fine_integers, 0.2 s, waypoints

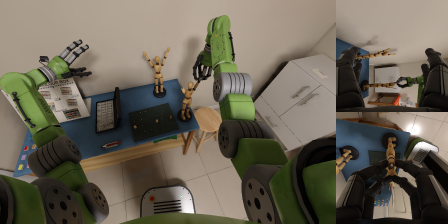R 671 -234 1111, -10 17 -98, -93 -37 3, 8, tips 18 -13 146, 18 12 146, -18 5 146, -18 -6 146. L 695 331 1247, 80 -57 -19, -3 -35 94, 126, tips 19 74 147, 18 -74 146, -18 -74 147, -18 74 147. Base. Head -5 56. Camera 106 -6 1639, 55 -5 -83, -9 -100 0
67129,-23358,111138,-25137,17198,2804,832,1832,-1258,14601,1842,1174,14627,-1842,542,14572,-1842,-576,14569,69517,33061,124679,17611,5834,8928,12610,1859,7373,14709,1842,-7390,14635,-1842,-7392,14674,-1842,7401,14684,0,0,0,-921,9811

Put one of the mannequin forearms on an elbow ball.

67126,-23358,111167,-25135,17197,2805,887,1833,-1344,14596,1842,1274,14628,-1842,642,14572,-1842,-677,14569,69509,33062,124689,17598,5847,8912,12610,1858,7460,14698,1842,-7390,14638,-1842,-7384,14681,-1842,7395,14689,-4,-16,-2,-926,9812
